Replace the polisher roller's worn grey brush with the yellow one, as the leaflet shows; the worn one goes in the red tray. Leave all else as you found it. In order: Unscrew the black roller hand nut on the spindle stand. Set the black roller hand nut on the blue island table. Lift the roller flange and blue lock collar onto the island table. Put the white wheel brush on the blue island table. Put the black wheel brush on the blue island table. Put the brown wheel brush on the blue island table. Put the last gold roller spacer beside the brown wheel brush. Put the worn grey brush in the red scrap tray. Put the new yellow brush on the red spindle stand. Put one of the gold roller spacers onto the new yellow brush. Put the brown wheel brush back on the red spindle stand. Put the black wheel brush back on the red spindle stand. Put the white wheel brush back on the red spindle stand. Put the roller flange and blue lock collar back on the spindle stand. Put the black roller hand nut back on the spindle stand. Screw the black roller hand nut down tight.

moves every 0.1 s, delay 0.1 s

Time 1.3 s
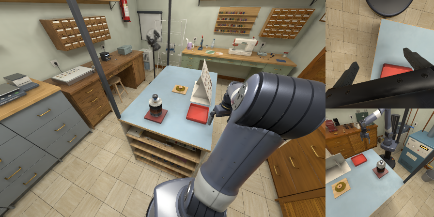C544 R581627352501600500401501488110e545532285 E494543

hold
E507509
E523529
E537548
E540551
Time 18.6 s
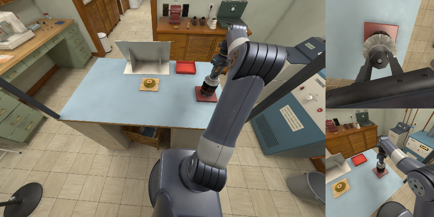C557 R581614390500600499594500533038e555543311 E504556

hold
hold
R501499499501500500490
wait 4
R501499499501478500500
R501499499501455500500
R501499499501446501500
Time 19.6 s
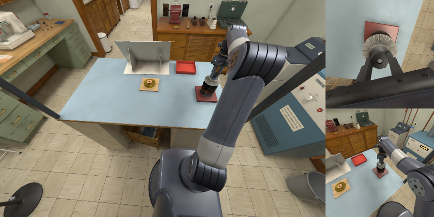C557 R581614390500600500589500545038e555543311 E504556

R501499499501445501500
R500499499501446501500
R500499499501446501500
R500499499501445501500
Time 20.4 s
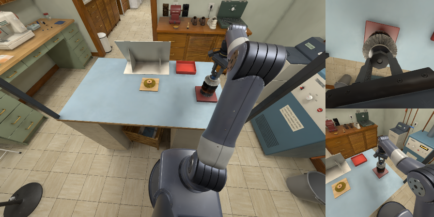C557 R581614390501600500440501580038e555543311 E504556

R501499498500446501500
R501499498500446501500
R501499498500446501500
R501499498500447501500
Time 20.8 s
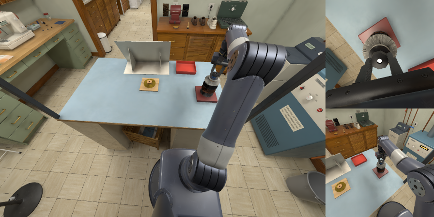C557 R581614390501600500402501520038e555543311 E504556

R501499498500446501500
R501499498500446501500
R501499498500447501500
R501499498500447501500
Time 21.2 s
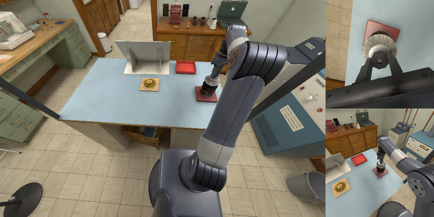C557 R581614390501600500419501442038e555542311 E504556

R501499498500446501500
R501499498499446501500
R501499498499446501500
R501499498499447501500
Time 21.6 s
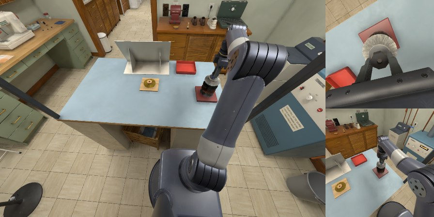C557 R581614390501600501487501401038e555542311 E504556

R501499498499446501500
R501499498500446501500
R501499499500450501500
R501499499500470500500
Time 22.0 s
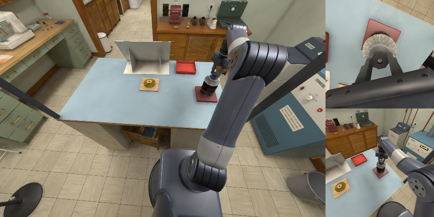C557 R581614390500600501571500430038e555542311 E504556

R501500499500489500500
hold
hold
R501500499500501500510
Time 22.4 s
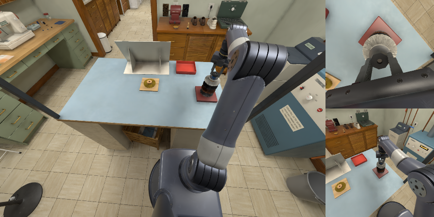C557 R581614390500600501583500444038e555542311 E504556

hold
hold
hold
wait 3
R500499499
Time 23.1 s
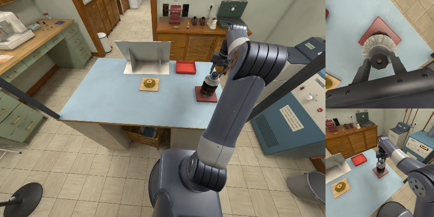C557 R581614390500600501582500443048e555542311 E504556

R500499499500504500500
R500499499499523500500
R500499499499544500500
R500499499500553500500
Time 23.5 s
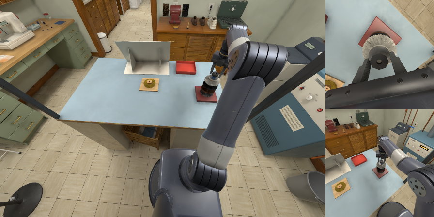C557 R582614390500600500573500431048e555543311 E504556

R500499499500555500500
R500499499500555500500
R500500499500556500500
R500500499500556500500
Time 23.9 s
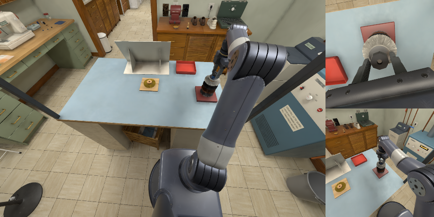C557 R582614390500600500489500401048e555543311 E504556

R500499499499556500500
R500499499499555500500
R500499499500555500500
R500499499500556500500
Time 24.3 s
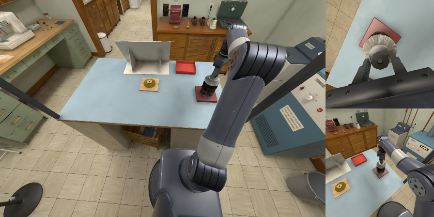C557 R581614390500600500418500443048e555543311 E504556

R500499499499556500500
R500500499499555500500
R500500499500555500500
R500499499500555500500
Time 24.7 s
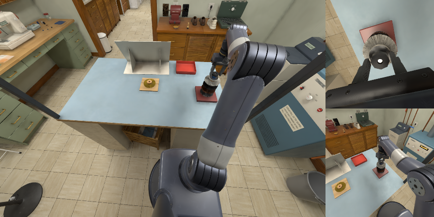C557 R581614390500600500403500524048e555543311 E504556

R500499499500555500500
R500499499500555500500
R500499498499556500500
R500499499499555500500
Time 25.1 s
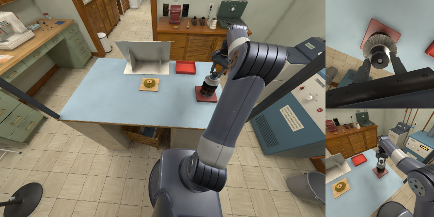C557 R581614390500600500444500583048e555543311 E504556

R500500499500555499500
R500500499500555499500
R500499499500555500500
R500499499500556500500
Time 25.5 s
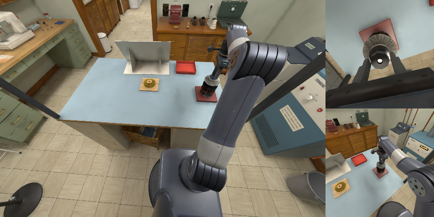C557 R581614390500600500535500594048e555543311 E504556

R500499499500555500500
R500499499500555500500
R500499499500552500483
R500499499500532500500
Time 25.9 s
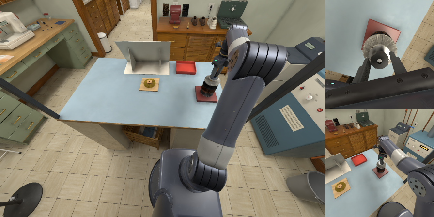C557 R581614390500600500593500536048e555542311 E504556

R500500499500511500500
hold
R501500499500496500500
R501500499500476500500
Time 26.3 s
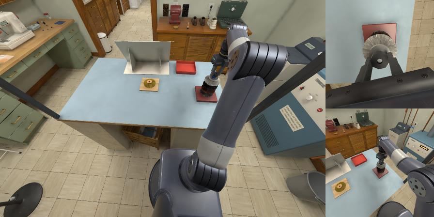C557 R581614390500600500598500518038e555543311 E504556

R501499499500455500490
R501499499500446500500
R500499499501445500500
R500499499501444500500
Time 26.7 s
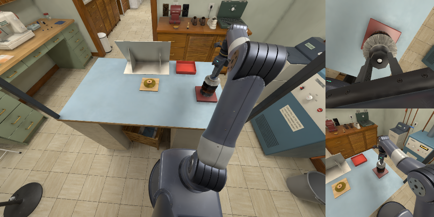C557 R581614390500600500574500568038e555543311 E504556

R500499499501445501500
R500499499501445501500
R500499499501444501500
R500499498501445501500
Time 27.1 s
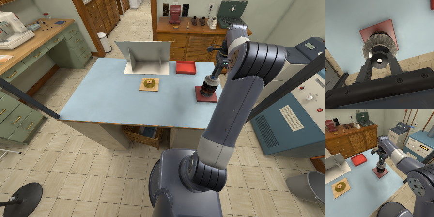C557 R581614390501600499488501599038e555543311 E504556

R500500498501444501500
R500500498501445501500
R500500498500445501500
R500500498500445502500
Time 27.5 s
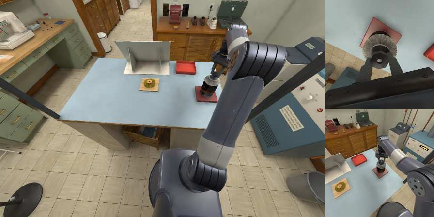C557 R581614390501600500424501565038e555543311 E504556

R501500498500445502500
R501500498500445502500
R501500498500445502500
R501500498500444502500
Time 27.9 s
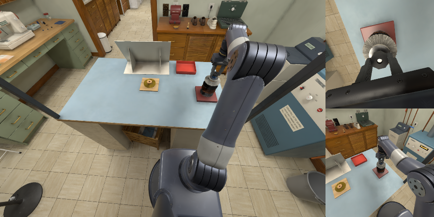C557 R582614390501600500401501486038e555543311 E504556

R501500498500445501500
R501500498500445501500
R501500498499444501500
R501500498499445501500
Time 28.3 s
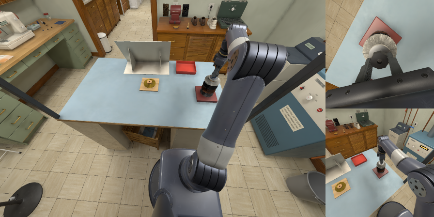C557 R581613390501600501445501416038e555542311 E504556

R501500498499445501500
R502500498499445501500
R502500498500445501500
R502500499500445501500
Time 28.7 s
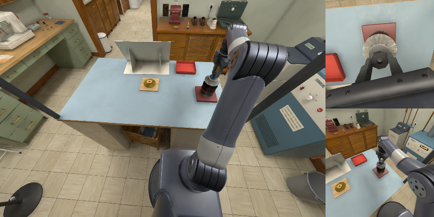C557 R581613390500600501536500407038e555542311 E504556

R501500499500448500500
R501500499500468500500
hold
hold
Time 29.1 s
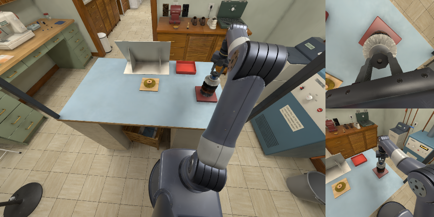C557 R581613390500600500583500444038e555542311 E504556

hold
R501500499500500500510
hold
hold
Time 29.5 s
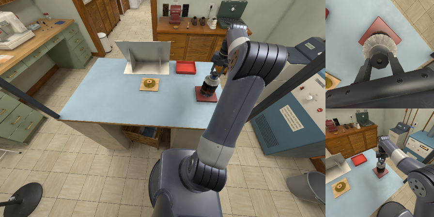C557 R581613390500600500583500444046e555542311 E504556

hold
R500499499500513500500
R500499499500535500500
R500499499500550500500
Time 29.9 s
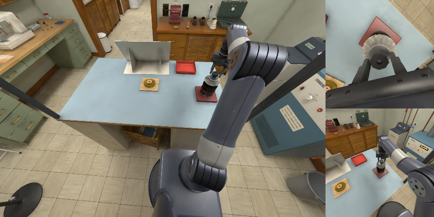C557 R581614390500600500573500432048e555542311 E504556

R500499499500555500500
R500499499499556500500
R500499499499555500500
R500500499500555500500
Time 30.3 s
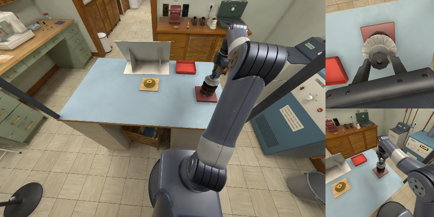C557 R581613390500600500499500400048e555543311 E504556

R500500499500555500500
R500499499500555500500
R500499499500556500500
R500499499499555500500
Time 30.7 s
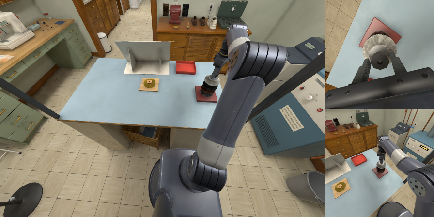C557 R581613390500600500424500435048e555543311 E504556

R500499499499555500500
R500500499500555500500
R500500499500555500500
R501499499500555500500
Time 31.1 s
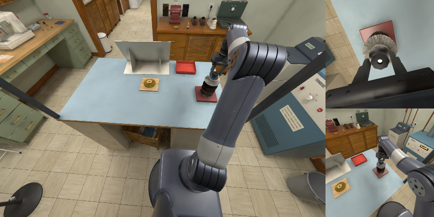C557 R581614390500600500403500524048e555543311 E504556

R500499499500556500500
R500499499499555500500
R500499499499555500500
R500500499500555500500
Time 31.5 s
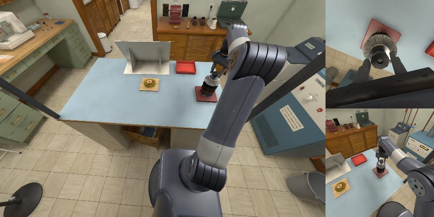C557 R582613390500600499444500583048e555543311 E504556

R500499499500556500500
R500499499500555500500
R500499499500555499500
R500499499499555499500
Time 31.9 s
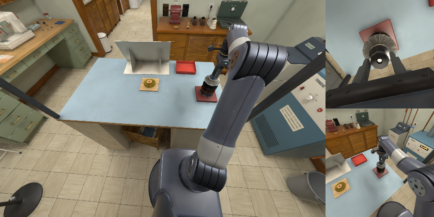C557 R581614390500600500525500597048e555543311 E504556

R500499499499555500500
R500500499500556500500
R500500499500555500500
R500499499500542500483
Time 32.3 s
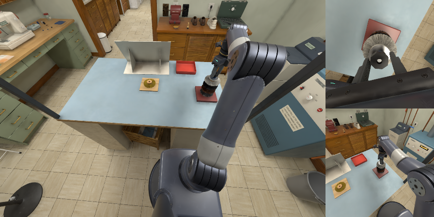C557 R581614390500600500589500545048e555543311 E504556

R500499499500520500500
hold
hold
R501499499500487500500
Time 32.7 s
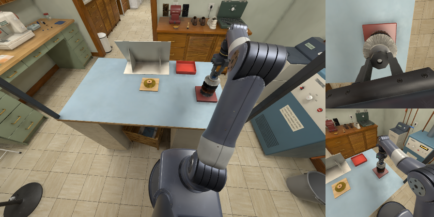C557 R581613390500600500598500518038e555543311 E504556

R501499499501465500500
R501499499501450500490
R501499499501445500500
R501499499501444500500
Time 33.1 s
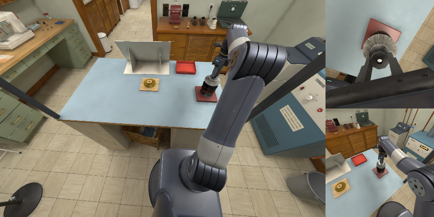C557 R581613390500600499574500568038e555543311 E504556

R500499499501445500500
R500499499501444501500
R500499499501445501500
R500499499501445501500
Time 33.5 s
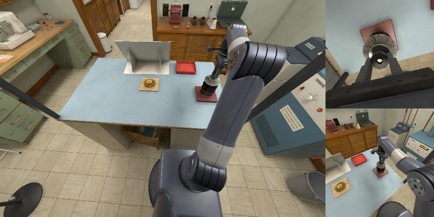C557 R581613390501600499498501600038e555543311 E504556

R500499498501445501500
R500499498501445501500
R500499498501444502500
R500499498500444502500
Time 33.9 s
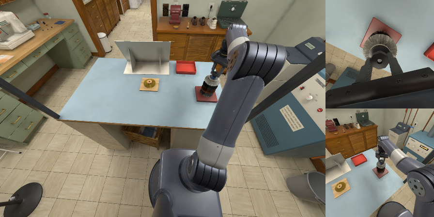C557 R581613390501600500417501556038e555543311 E504556

R501499498500445502500
R501499498500445502500
R501499498500444502500
R501499498500445502500
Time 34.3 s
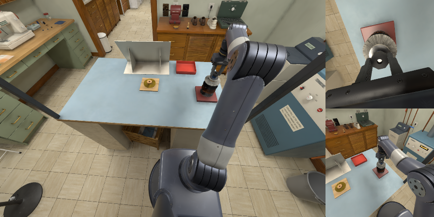C557 R581613390501600500403501475038e555542311 E504556

R501499498500445502500
R501499498500445501500
R501499498499445501500
R501499498499445501500
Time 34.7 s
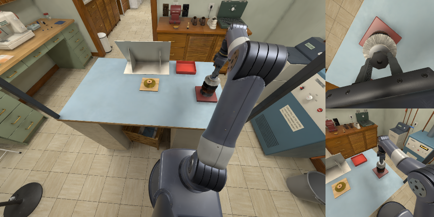C557 R581613390501600501445501417038e555542311 E504556

R501499498499444501500
R501499498500445501500
R501499498500444500500
R501499498500444500500
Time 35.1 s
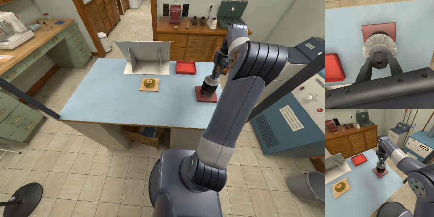C557 R581613390500600501536500407038e555542310 E504556

R501499499500445500500
R501499499500458500500
R501499499500479500500
hold
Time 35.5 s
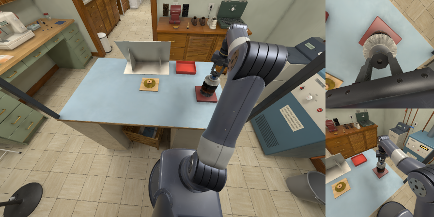C557 R581613390500600500582500443038e555542311 E504556

hold
R501499499500500500510
hold
hold
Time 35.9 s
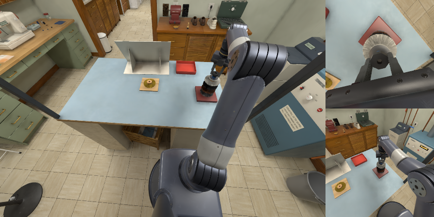C557 R581613390500600500583500444043e555542311 E504556

hold
R500500499500504500500
R500500499500524500500
R500499499500545500500
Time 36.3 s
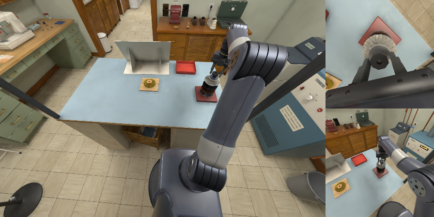C557 R582613390500600500579500438048e555542311 E504556

R500499499500554500500
R500499499499555500500
R500499499499555500500
R500500499500555500500
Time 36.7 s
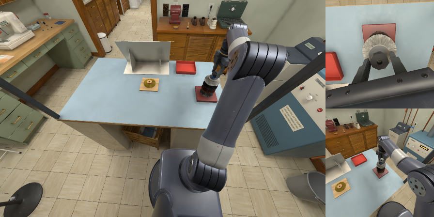C557 R582613390500600500499500400048e555543311 E504556

R500500499500555500500
R500499499500555500500
R500499499499555500500
R500499499499555500500
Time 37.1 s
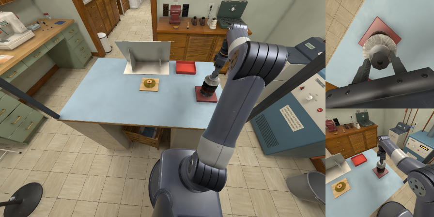C557 R581613390500600500425500434048e555543311 E504556

R500500499500556500500
R500499499500556500500
R500499499499555500500
R500499499499555500500
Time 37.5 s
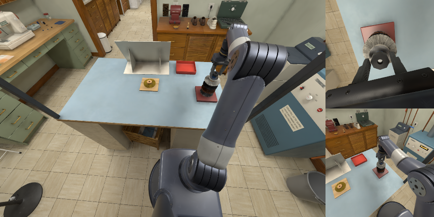C557 R582613390500600500401500513048e555543311 E504556

R500500499500555499500
R500499499500556499500
R500499499500555500500
R500499499500556500500
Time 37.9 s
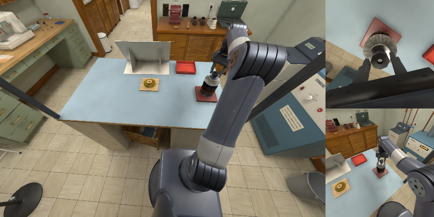C557 R581613390500600500444500583048e555543311 E504556

R500500499500555500500
R500499499500555500500
R500499499500556500500
R500499499500555500500
